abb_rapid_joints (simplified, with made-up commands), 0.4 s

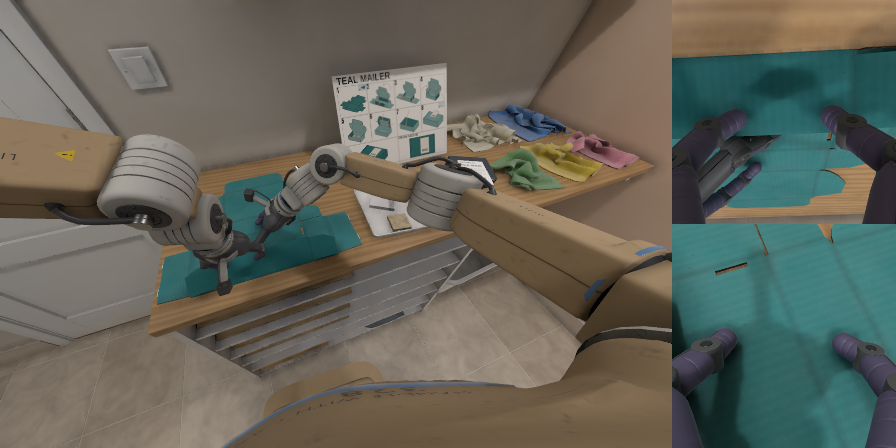R joints 73 1 -74 57 -51 -7 151, 511 81 17, 23 64 -73, 94 -33 1, 71, tips 0 -43 146, 0 44 147. L joints 112 6 -115 108 -67 -7 103, 415 109 47, 34 2 -94, -4 100 0, 54, tips 0 35 146, 0 -35 146. Torso joints 466. Base. Camera 95 -22 483, 63 -18 -75, -28 -96 0
T_ROB_R: MoveAbsJ [72.8,1.5,-73.6,57.1,-51.5,-7.1,150.8], v10, fine, tool0;
T_ROB_R: g_MoveTo 70.6;
T_ROB_R: Set_thumb [0.0,-43.1,146.0];
T_ROB_R: Set_index [0.0,44.1,146.9];
T_ROB_L: MoveAbsJ [111.9,5.9,-114.6,107.9,-67.2,-6.7,102.9], v10, fine, tool0;
T_ROB_L: g_MoveTo 54.2;
T_ROB_L: Set_thumb [0.0,35.4,145.7];
T_ROB_L: Set_index [0.0,-35.4,146.3];
Set_torso [466.5];
Set_base [0.0,0.0,0.0];

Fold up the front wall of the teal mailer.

T_ROB_R: MoveAbsJ [72.9,1.2,-73.9,56.5,-52.3,-7.1,150.9], v20, fine, tool0;
T_ROB_R: g_MoveTo 51.7;
T_ROB_R: Set_thumb [0.0,-31.8,145.9];
T_ROB_R: Set_index [0.0,33.5,146.6];
T_ROB_L: MoveAbsJ [113.7,6.9,-113.8,106.3,-67.9,-4.5,100.9], v30, fine, tool0;
T_ROB_L: g_MoveTo 88.0;
T_ROB_L: Set_thumb [0.0,57.4,145.4];
T_ROB_L: Set_index [0.0,-57.8,146.4];
Set_base [0.1,0.2,0.0];
